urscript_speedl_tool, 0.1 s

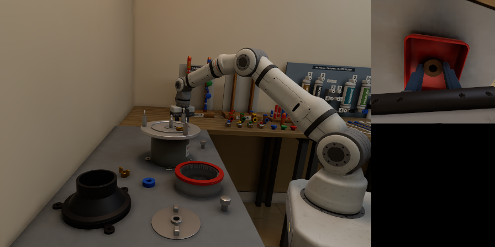R -1 329 1147, 0 100 0, 91 0 41, 36. Camera 1175, 2 25 97, 100 -6 0

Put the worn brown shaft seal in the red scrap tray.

speedl(in_tool([0.001, 0.000, 0.012, 0.00, 0.00, 0.00]), a=5)
rq_move(255)
